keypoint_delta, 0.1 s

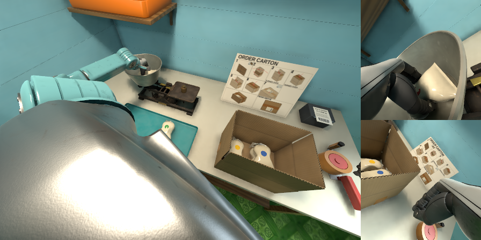R 562 401 70, 0 100 0, -4 0 100, 0, tips 13 39 123, 22 48 125, 4 50 125. L -216 466 660, 1 98 17, -4 17 -98, 42, tips 15 -12 125, 22 -68 126, 4 -70 126. Base. Head 49 56. Camera 640, 0 83 56, 100 0 0

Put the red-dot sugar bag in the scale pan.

R500500500t501502499i500503500m500500500 L499511499499500504499502495t500496500i500494500m500494499 B500500500
